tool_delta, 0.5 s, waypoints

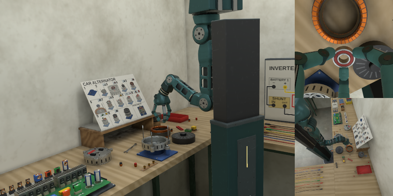R 66 432 1663, 1 100 1, 94 0 -34, 33, tips 0 -25 152, 22 13 151, -21 12 152. Base. Camera 552, -1 18 98, 100 6 0

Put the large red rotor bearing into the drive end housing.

R314510493500499442485t500521490i474485485m525485485 B500500500
